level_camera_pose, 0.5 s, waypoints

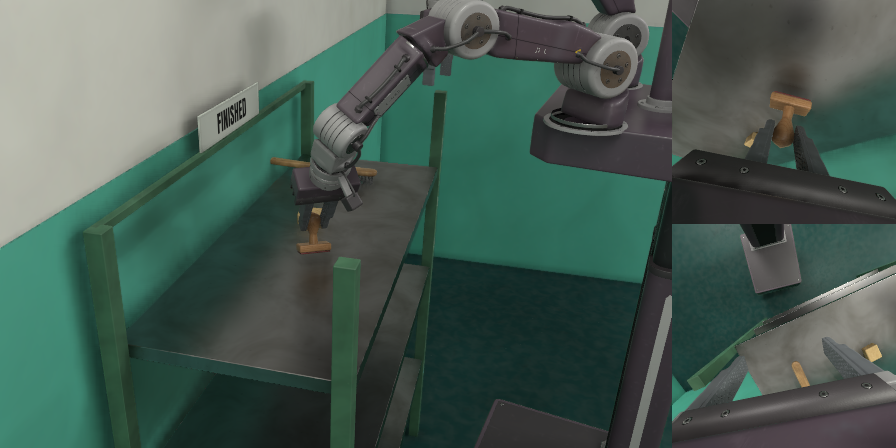R 233 313 1529, 0 100 0, -44 0 -90, 110. L -34 519 1170, -17 83 53, -95 0 -32, 29. Camera 600, 1 41 91, 100 -2 0
R558578632500600500456500410110 L492630543483583553405500468029

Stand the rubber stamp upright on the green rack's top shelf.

L486630543476565572405501468021
